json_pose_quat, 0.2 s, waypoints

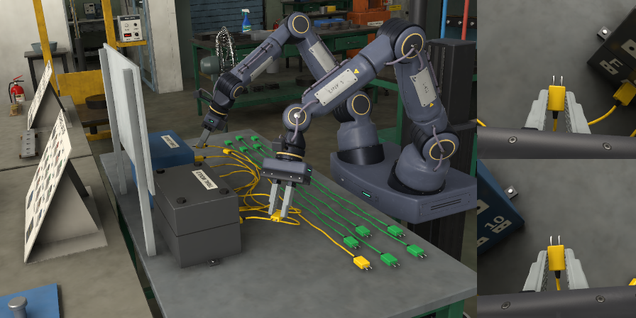R 588 -309 934, 42 -26 -87, -53 -85 0, 21. L 587 285 934, 39 30 -87, 60 -80 -1, 21. Camera 1033 1238 1456, -33 -88 -35, -93 37 -6
{"right": {"position": [0.588, -0.309, 0.934], "rotation": [0.071, 0.929, -0.264, 0.249], "gripper": 0.021}, "left": {"position": [0.587, 0.285, 0.934], "rotation": [0.085, -0.917, -0.306, -0.243], "gripper": 0.021}}

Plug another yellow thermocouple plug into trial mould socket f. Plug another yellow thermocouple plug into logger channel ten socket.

{"right": {"position": [0.603, -0.291, 0.930], "rotation": [0.052, 0.946, -0.194, 0.253], "gripper": 0.000}, "left": {"position": [0.602, 0.273, 0.930], "rotation": [0.060, -0.938, -0.231, -0.250], "gripper": 0.000}}
